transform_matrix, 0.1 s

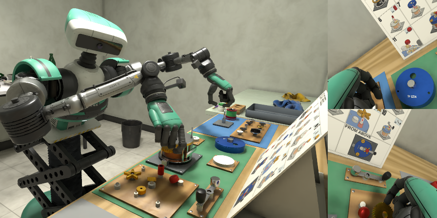R 637 -160 86, 1 0 -100, 89 -46 1, 22, tips 16 21 107, 17 71 108, 6 45 63, -10 42 56, -22 42 51. L 638 235 133, 1 1 -100, -100 -10 -1, 9, tips 18 -30 106, 18 -65 108, 7 -44 74, -10 -40 66, -21 -39 59. Base. Camera 923 -683 356, -49 83 -25, 85 52 5
right matrix: 0.458 0.889 0.007 0.637 0.889 -0.457 -0.005 -0.160 -0.001 0.008 -1.000 0.086; gripper: 0.022; thumb: 0.016 0.021 0.107; index: 0.017 0.071 0.108; middle: 0.006 0.045 0.063; ring: -0.010 0.042 0.056; little: -0.022 0.042 0.051
left matrix: 0.098 -0.995 0.007 0.638 -0.995 -0.098 0.005 0.235 -0.004 -0.007 -1.000 0.133; gripper: 0.009; thumb: 0.018 -0.030 0.106; index: 0.018 -0.065 0.108; middle: 0.007 -0.044 0.074; ring: -0.010 -0.040 0.066; little: -0.021 -0.039 0.059
base: 0.000 0.000 0.000

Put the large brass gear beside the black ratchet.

right matrix: 0.281 0.960 0.007 0.615 0.960 -0.281 -0.003 -0.112 -0.001 0.007 -1.000 0.124; gripper: 0.007; thumb: 0.016 0.025 0.105; index: 0.018 0.066 0.106; ring: -0.011 0.042 0.057; little: -0.022 0.042 0.050
left matrix: 0.098 -0.995 0.007 0.637 -0.995 -0.098 0.005 0.235 -0.004 -0.008 -1.000 0.133; gripper: 0.010; index: 0.018 -0.065 0.107; ring: -0.010 -0.040 0.065
